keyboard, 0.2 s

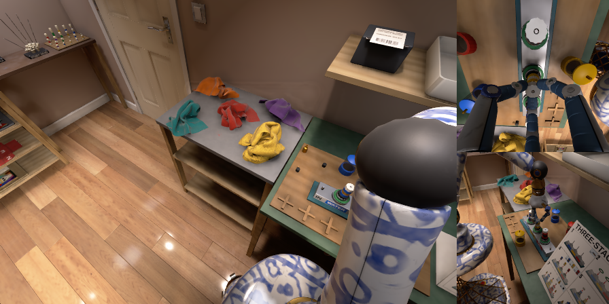R 464 552 256, 1 100 0, -87 1 -50, 20, tips 0 -18 145, 17 7 145, -17 8 146. Base. Camera 682, 0 78 63, 100 0 0

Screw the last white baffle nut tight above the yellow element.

> a1 thumb 0 -5 1 index 6 1 2 middle -6 4 2
